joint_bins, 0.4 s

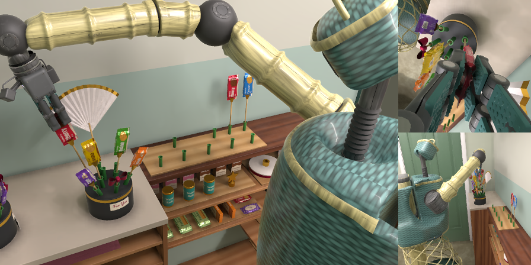R joints 123 -12 75 62 128 105 -12, 674 296 316, -10 -26 -96, 98 -17 -6, 12. Torso joints 511. Camera -127 655 815, 56 -62 -54, -73 -68 4

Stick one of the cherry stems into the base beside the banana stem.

126 130 127 134 127 124 130 21 128
